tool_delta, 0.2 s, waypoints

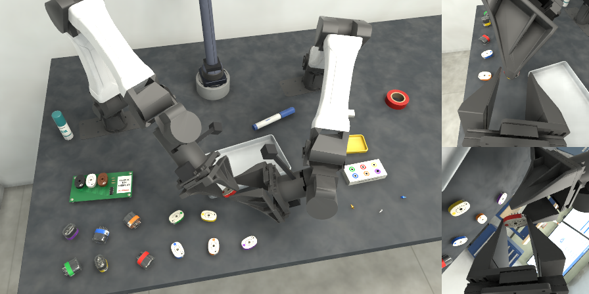R 11 704 393, 58 61 -54, 76 -65 9, 35. L 27 706 397, -88 47 -4, 6 20 98, 46. Camera 820, -1 81 58, 100 1 0

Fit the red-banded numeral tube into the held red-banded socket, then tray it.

R500500500500500500490 L501498509501501500501
